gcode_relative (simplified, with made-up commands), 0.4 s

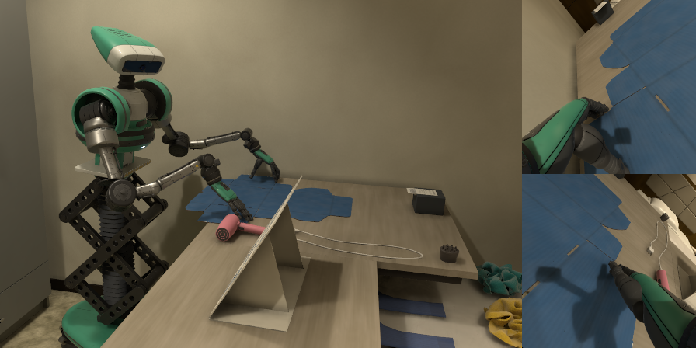R 456 -73 806, -16 0 -99, 99 0 -16, 30, tips 55 104 75, 26 143 98, 5 154 102, -18 145 97, -39 120 89. L 504 434 819, -7 0 -100, -99 -10 7, 96, tips 15 12 123, 21 -106 124, 4 -106 126, -13 -107 122, -28 -104 102. Base. Camera 939 -1776 1462, -19 94 -27, 98 21 3

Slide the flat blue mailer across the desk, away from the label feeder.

T1 G91 G1 X14.2 Y-4.4 Z24.2 A0.4 B-1.3 C2.5 S26.9
T1 M100 (index) 0.8 0.6 1.4
T1 M100 (middle) -0.1 -3.7 3.3
T1 M100 (little) -0.6 2.9 -2.6
T2 G91 G1 X-1.0 Y-14.8 Z25.3 A-0.2 B-0.5 C-1.5 S90.5
T2 M100 (thumb) 0.1 -9.7 1.8
T2 M100 (index) 0.0 7.7 0.9
T2 M100 (middle) 0.8 -2.1 -1.2
T2 M100 (ring) 0.0 6.8 0.0
T2 M100 (little) 0.0 5.2 2.6
